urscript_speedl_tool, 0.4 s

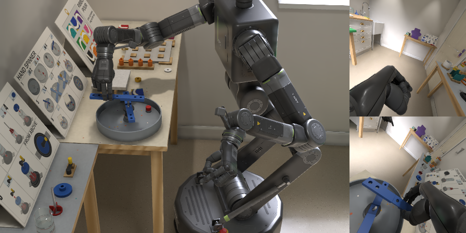R -245 1011 1589, -1 100 0, -4 0 -100, 19, tips 15 29 124, 24 63 125, 6 63 125, -10 43 56, -22 42 51. L 86 997 1102, -75 57 -33, -40 0 92, 0, tips 21 -44 81, 17 -48 124, 6 -44 74, -10 -41 66, -22 -39 60. Base. Camera 1162, 0 57 82, 100 0 0

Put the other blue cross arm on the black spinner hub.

speedl(in_tool([0.060, -0.016, 0.042, -0.01, 0.01, -0.43]), a=5) # right
rq_move(245) # right
set_thumb([0.000, 0.001, -0.003]) # right
set_index([0.000, 0.000, 0.000]) # right
set_middle([0.000, 0.000, 0.000]) # right
set_ring([0.000, 0.000, 0.000]) # right
set_little([0.000, 0.000, 0.000]) # right
speedl(in_tool([0.000, 0.000, -0.001, 0.00, 0.00, 0.00]), a=5) # left
rq_move(255) # left
set_thumb([0.000, 0.000, 0.000]) # left
set_index([0.000, 0.000, 0.000]) # left
set_middle([0.000, 0.000, 0.000]) # left
set_ring([0.000, 0.000, 0.000]) # left
set_little([0.000, 0.000, 0.000]) # left
set_base([0.000, 0.000, 0.000])
